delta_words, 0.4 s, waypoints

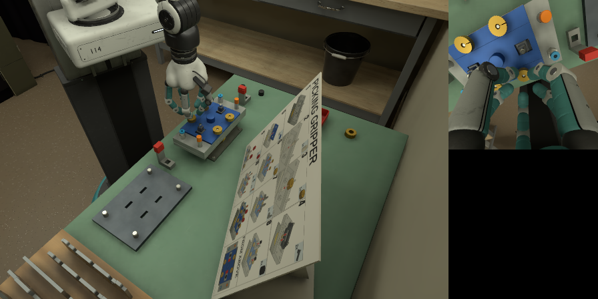R -99 524 641, 0 100 0, -93 0 37, 32, tips 0 -24 147, 22 -7 146, 14 19 147, -14 19 147, -23 -7 147. Base. Camera 636, -1 73 68, 100 2 0

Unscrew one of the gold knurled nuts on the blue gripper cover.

R down 26 tipaway 0 open 1t500500500i500500501m500500500r500500500l500500500
